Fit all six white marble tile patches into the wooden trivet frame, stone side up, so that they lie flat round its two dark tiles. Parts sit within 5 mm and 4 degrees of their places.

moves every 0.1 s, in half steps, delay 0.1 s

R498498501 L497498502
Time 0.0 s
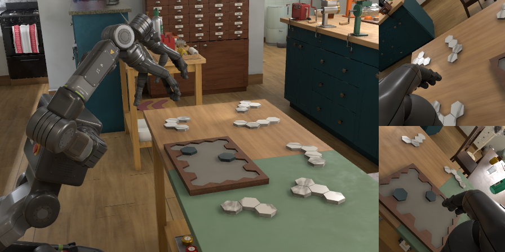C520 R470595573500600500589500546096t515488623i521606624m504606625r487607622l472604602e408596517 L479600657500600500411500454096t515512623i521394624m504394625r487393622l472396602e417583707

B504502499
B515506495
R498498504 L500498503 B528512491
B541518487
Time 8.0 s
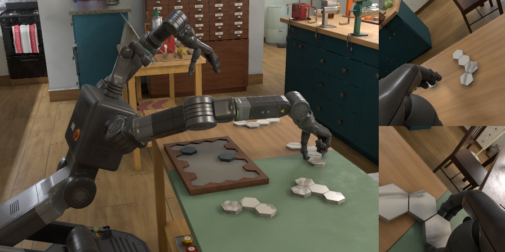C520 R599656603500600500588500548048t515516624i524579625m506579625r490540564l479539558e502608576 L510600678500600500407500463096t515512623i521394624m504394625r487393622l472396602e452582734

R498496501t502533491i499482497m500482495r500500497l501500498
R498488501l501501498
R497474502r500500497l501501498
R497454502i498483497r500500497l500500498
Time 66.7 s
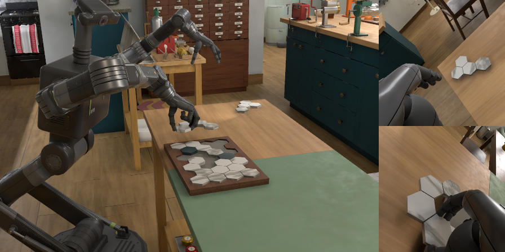C520 R489641635497600502598503520046t515517624i524578626m507578625r490542556l478542551e439573556 L515607758500600499400500497096t515512623i521394624m504394625r487393622l472396602e435600794

R501496423500564503500t504533491m499483496r500501500e486486498
R501498423498564504500
R503496422497564502500
R502498424497562502500
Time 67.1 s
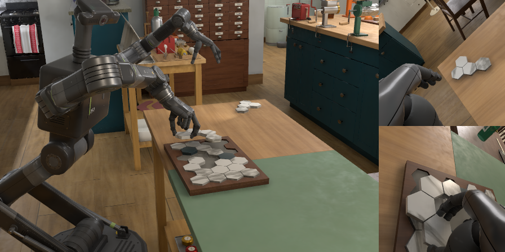C520 R489641619496600503596505473046t515517624i524578626m506578625r490543556l478542551e435571554 L515607758500600499400500497096t515512623i521394624m504394625r487393622l472396602e435600794

R502498427498560504500
R499504437498552504500e497496500
R499510451498540501500
R500514473497522500500
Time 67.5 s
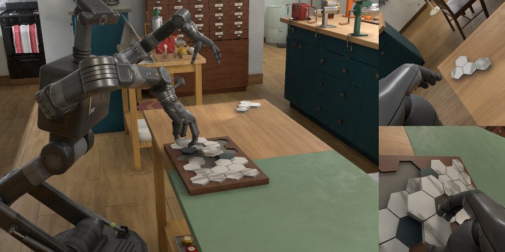C520 R490642602495600504574506433046t516517624i524578626m506578625r490543556l478542551e434571552 L515607758500600499400500497096t515512623i521394624m504394625r487393622l472396602e434600794

R499516488497510500500
hold
hold
hold
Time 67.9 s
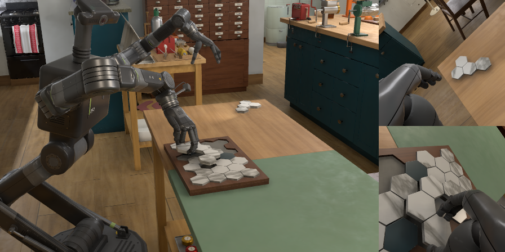C520 R490645600494600503568506427046t516517624i524578626m506578625r490543556l478542551e435572552 L515607758500600499400500497096t515512623i521394624m504394625r487393622l472396602e434600794

hold
hold
R498498497500498497500
R496500495500496497500
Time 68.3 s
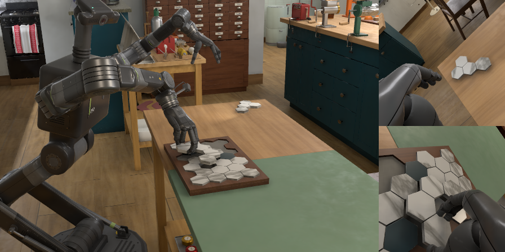C520 R490645600495600503569506428046t516517624i524578626m506578625r490543556l478542551e435572553 L515607758500600499400500497096t515512623i521394624m504394625r487393622l472396602e434600794

R496504495
R499506498
R498506501
R497506500
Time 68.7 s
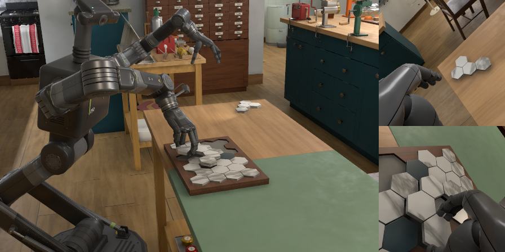C520 R490646600495600503570506429046t516517624i524578626m506578625r490543556l478542551e435573552 L515607758500600499400500497096t515512623i521394624m504394625r487393622l472396602e434600794

R497506500
R499506498
R499506498
R499504498t502533490
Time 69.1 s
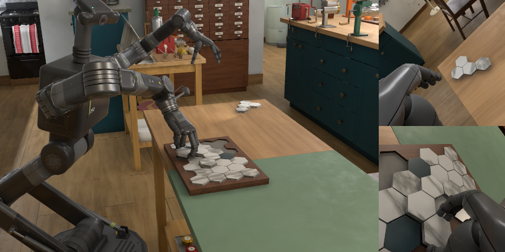C520 R490649600495600503570506429046t516517624i524578626m506578625r490543556l478542551e435574552 L515607758500600499400500497096t515512623i521394624m504394625r487393622l472396602e434600794

hold
hold
hold
R498498497502500499500t501525494i498487498m499488497
Rt500509499i499496499m500496499
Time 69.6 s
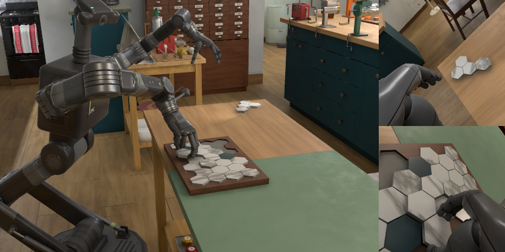C520 R490649600495600503570506429046t516517624i524578626m506578626r490543556l478542551e436574552 L515607758500600499400500497096t515512623i521394624m504394625r487393622l472396602e434600794

R498498497500500500500t500499500i500501500m500501500
Ri501501500
Rt500499500i501502500m500502500
Rt500499500i500503500m500502500
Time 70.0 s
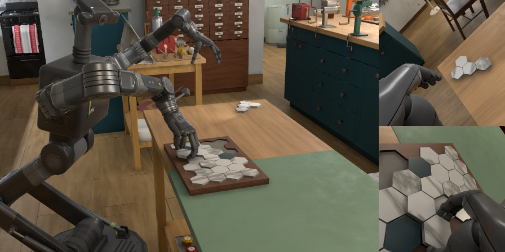C520 R490649599495600504570506429050t515514624i524579626m506579626r490543556l478542551e435575551 L515607758500600499400500497096t515512623i521394624m504394625r487393622l472396602e434600794

Rt500494500i500506500m500506500r500499501l500499501
Rm500505500r500500503l501497503
Rt500496500i499502500r500499504l500499504
Rr500497505l501498504
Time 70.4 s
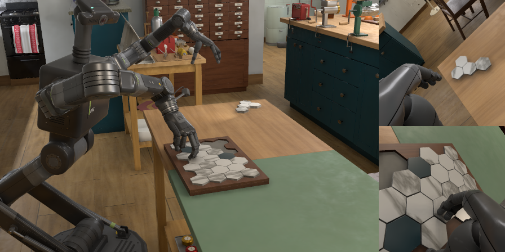C520 R490649599495600503570506429059t515510624i524584626m506584626r490542557l478541552e435574551 L515607758500600499400500497096t515512623i521394624m504394625r487393622l472396602e435600794

Rm500501500r500498506l501499506
Rl501499504
Rr500501503
Rr500500502l500500501
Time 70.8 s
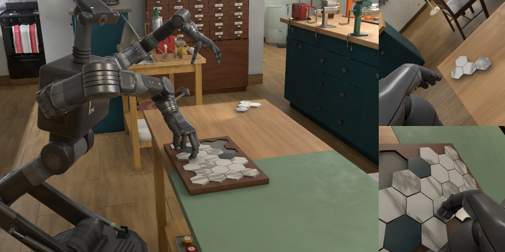C520 R490649599495600503570506429061t515509624i524585626m506585625r490540564l479539558e435574551 L515607758500600499400500497096t515512623i521394624m504394625r487393622l472396602e435600794

Rl500500501
hold
Lr500502500
Li501500500m501500500r500520501l501508504
Li502500500r501552487l503537506
Li502500500m502500500r502563457l507561486
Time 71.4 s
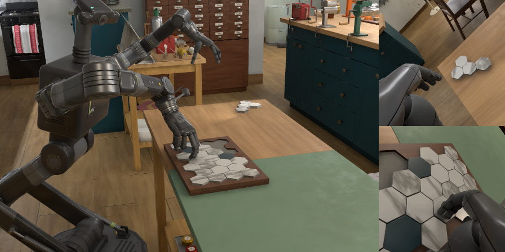C520 R490649599495600503570506429061t515509624i524585626m506585625r490540566l478539559e435574551 L515607758500600499400500497096t515512623i522395624m505394625r488417622l473408608e435600794

Rm500500499 Lr502543447l506555457
Lr502515460l504527453
Ri500499499m500499500 Lr501501486l501504471
Lr500500498l500499493
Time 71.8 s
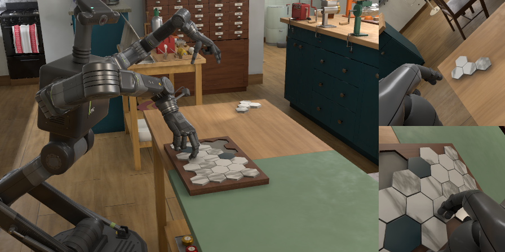C520 R490649599495600503570506429061t515509624i524585626m506585625r490540566l478539559e435574551 L515607758500600499400500497096t515512623i523394624m506394625r490460569l478462565e434600794

R497496500t500498500i500502500m500502501 L500500497500502500500t500498501i501506501m500503500r500500497l501499497
R497486500 L514510492500510500500t500492501i501511501m500508500
R498472497m500502500 L533526488500518500500t500489501i500514501m500512500
R497462485i500501500 L552542483502530499500t500488501i500512500m500512500
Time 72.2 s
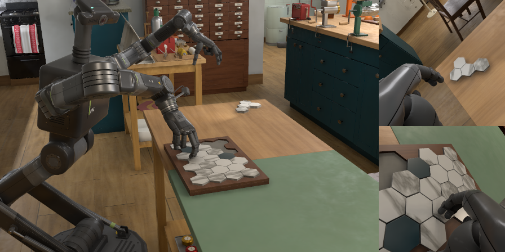C520 R490647599495600503570506429064t515507624i524586625m506587626r490540566l478539559e434573551 L518610757500600499400500504086t515505624i524405626m506401625r490460566l479461559e436600794

R492456469e464480481 L568554478502540499500t500488500i500504500m500512500
R487448448499500498500 L574560473499544498500t500495500i500504500m500505500
R482438431 L577560474499544498500t500495500m500504500
R481428420498500497500 L580564474500544497500t500494500i500505500m500503500r500499499
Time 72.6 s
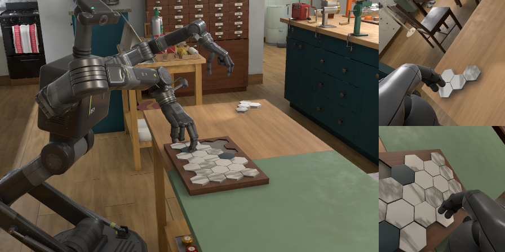C520 R488636589496600503570505429065t515507624i524587625m506587625r490540566l478539559e424570545 L534622752499600499406499534068t515495624i524412626m506411625r490460566l479461559e444599790

R480428418 L580564474500546497500t500498500i500501500m500502500r500499500
R480430418498500497500e425502465 L577566474499546498500t500494500i500503500m500503500r500500499
R482428417e431502473 L576566475499542498500t500502500i500499500m501500500r500500501
R481428420499500498500e436506477 L562564480500534497500m500499500
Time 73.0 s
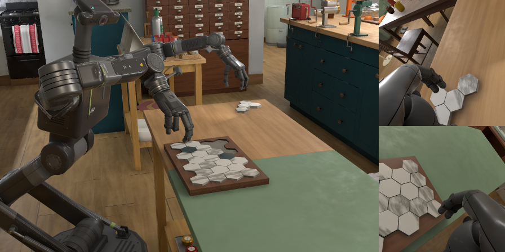C520 R485621572498600502570502429065t515507624i524587625m506587625r490540566l478539559e408571537 L551637747499600499422500562060t515490625i524415626m506414625r490460566l479461559e459600781

R481430420498500497500e443510479 L545558484500526497500m500499500e548512458
R483440428e454510484 L521544492500514497500
R484446440 L508530497
R487462458499500498500 L499518498
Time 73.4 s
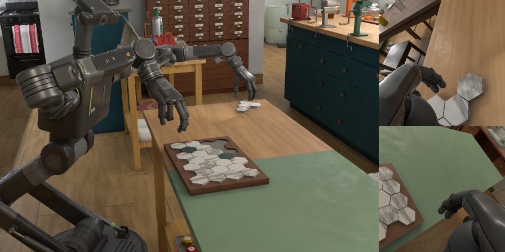C520 R482609558500600501570501429065t515507624i524587625m506587625r490540566l478539559e399573534 L557647745500600500430500571065t515493624i524414626m506413625r490460566l479461559e466602775

R493472470
R497486485
R498494494
hold
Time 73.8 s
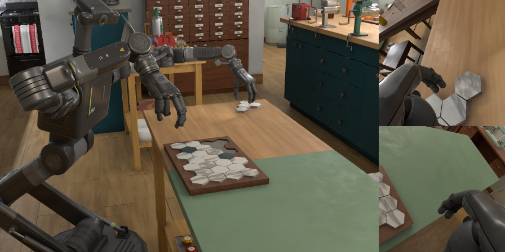C520 R481604553500600501570500429065t515507624i524587625m506587625r490540566l478539559e395574532 L558648745500600500430501571065t515493624i524414626m506413625r490460566l479461559e466603775

hold
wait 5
L497508502500502500500
L497520502t500497500i500502500m500502500
L498526501t500494500m500503500r500500499
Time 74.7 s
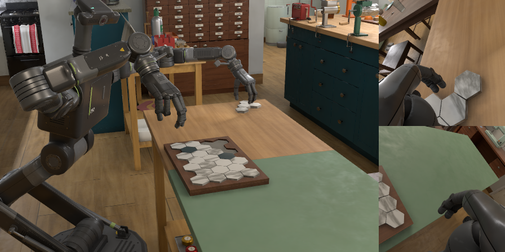C520 R481604553500600500570500429065t515507624i524587625m506587625r490540566l478539559e395574532 L557651745500600500430500572064t515493624i524414626m506414625r490460566l479461559e466604775

L497524500t500498500m500502500
L497520500t500494500i500503500m500503500
L497514500t500501500i500501500m501500500
L499506498m500499500
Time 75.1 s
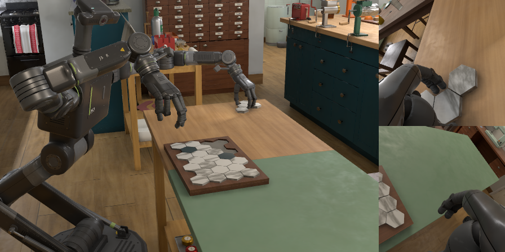C520 R481604553500600500570500429065t515507624i524587625m506587625r490540566l478539559e395574532 L557656745500600500430500572056t515488625i524417626m506417625r490460566l479461559e466606776

Li500499500m500499500
hold
Lt500497500i500503500m500503500
Lt500492500i500509500m500509500
Lt500489500i500512500m500512500
